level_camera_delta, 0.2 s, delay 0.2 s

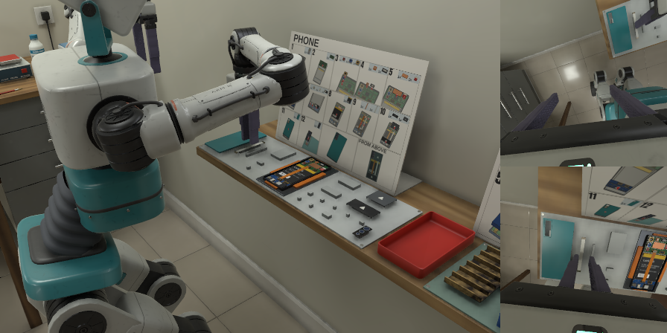R -22 528 1155, 0 100 -1, 60 0 -80, 25. L -299 351 1296, 0 100 0, 45 0 -89, 128. Base. Camera 569, -2 47 88, 100 4 0

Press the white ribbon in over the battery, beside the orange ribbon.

R498508508501500500500 L500500500500500500500 B500500500
